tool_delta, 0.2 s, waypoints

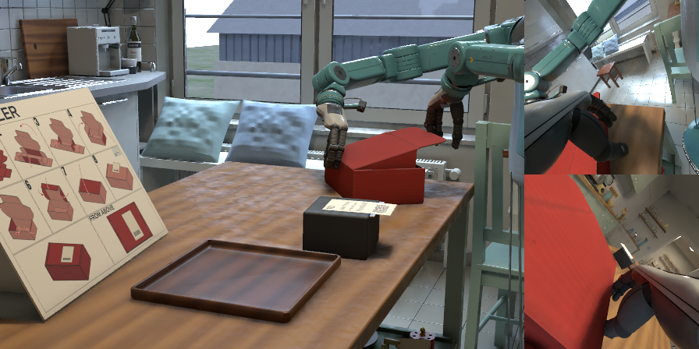R 158 337 1688, -14 97 -18, 6 -18 -98, 44, tips 9 17 124, 20 75 125, 4 76 125. L 411 283 1677, 11 99 6, 43 1 -90, 41, tips 15 -17 124, 21 -76 126, 7 -72 125. Base. Camera 1253, 0 21 98, 100 0 0

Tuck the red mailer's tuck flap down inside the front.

R507503501500501500499t514502501i501501500m500500500 L469494499499492497504t500500500i500500500m494491501 B500500500
